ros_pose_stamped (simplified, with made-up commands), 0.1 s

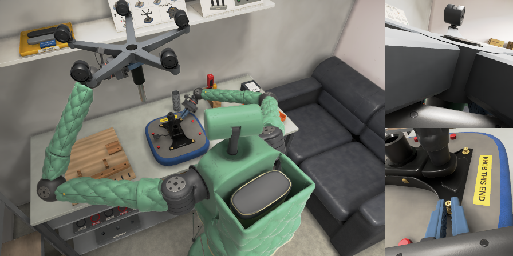R 817 -181 869, -18 83 -53, 98 21 0, 9. L 531 146 1633, -4 -100 7, -100 4 0, 49. Base. Camera -407 455 2251, 58 -34 -74, -53 -85 -3
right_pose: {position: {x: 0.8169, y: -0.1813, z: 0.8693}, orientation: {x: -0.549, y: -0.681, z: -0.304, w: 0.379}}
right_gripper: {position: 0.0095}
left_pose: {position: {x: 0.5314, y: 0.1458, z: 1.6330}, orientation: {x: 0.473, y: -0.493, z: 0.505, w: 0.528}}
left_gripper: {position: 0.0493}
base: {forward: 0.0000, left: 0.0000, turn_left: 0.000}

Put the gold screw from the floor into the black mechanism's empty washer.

right_pose: {position: {x: 0.8170, y: -0.1804, z: 0.8704}, orientation: {x: -0.549, y: -0.681, z: -0.304, w: 0.378}}
right_gripper: {position: 0.0067}
left_pose: {position: {x: 0.5308, y: 0.1455, z: 1.6374}, orientation: {x: 0.473, y: -0.494, z: 0.505, w: 0.526}}
left_gripper: {position: 0.0395}
base: {forward: 0.0001, left: 0.0000, turn_left: 0.000}
